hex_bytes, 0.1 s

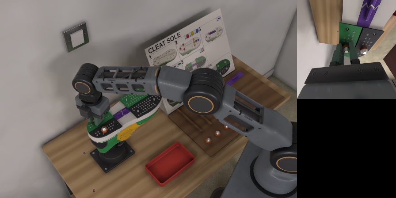R -185 889 662, 0 100 0, 87 0 -50, 18. Camera 1118, -1 77 64, 100 1 0

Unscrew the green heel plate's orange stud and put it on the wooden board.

800800800800802539FFF
